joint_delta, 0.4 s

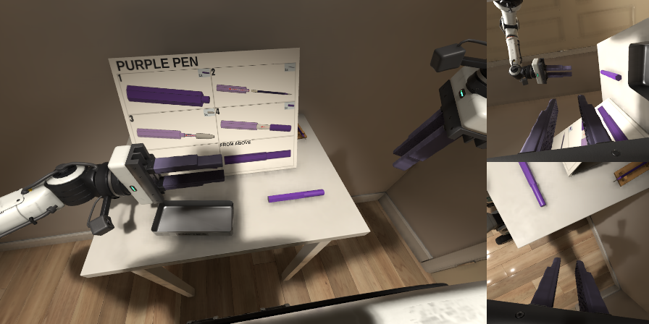R joints 2 114 2 122 -69 75 -27, 364 -382 130, 12 4 -99, 83 -54 8, 26. L joints 50 58 -71 114 -16 37 -11, 379 8 140, 0 -100 0, 0 0 -100, 36. Torso joints 329. Base. Head -8 50. Camera 146 -11 434, 64 -9 -77, -14 -99 0

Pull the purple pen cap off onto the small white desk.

R699376315504465553512500 L500500500500500500501500 B500500500
